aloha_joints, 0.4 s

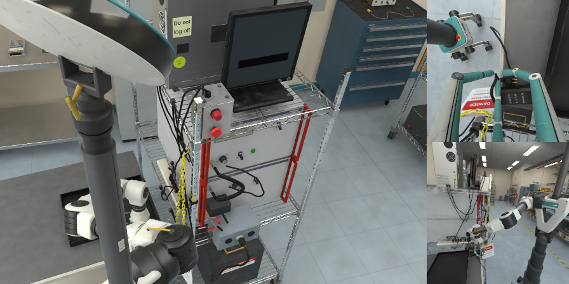R joints 73 -20 112 77 -84 -70 -10, 434 -359 48, -16 12 -98, 61 -77 -20, 21, tips 0 -17 199, 15 9 200, -14 8 199. Torso joints 530. Base. Camera -455 211 1608, 50 -55 -67, -70 -71 6
[1.275, -0.342, 1.960, 1.348, -1.471, -1.223, -0.180, 0.12, 0.000, -0.017, 0.199, 0.015, 0.009, 0.200, -0.014, 0.008, 0.199, 0.530, 0.000, 0.000, 0.000]

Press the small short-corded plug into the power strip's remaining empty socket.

[1.273, -0.333, 1.956, 1.328, -1.475, -1.225, -0.168, 0.20, 0.000, -0.025, 0.199, 0.022, 0.013, 0.200, -0.022, 0.012, 0.199, 0.530, 0.000, 0.000, 0.000]
